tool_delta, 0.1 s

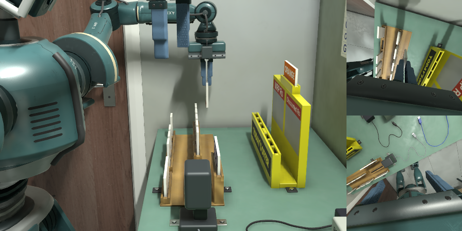R -3 97 699, 0 100 0, -29 0 -96, 110. L 95 291 1280, 0 100 0, 100 0 -3, 5. Base. Camera 495, -1 30 95, 100 3 0

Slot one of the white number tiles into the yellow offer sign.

R500500500500500500500 L506548502499501500495
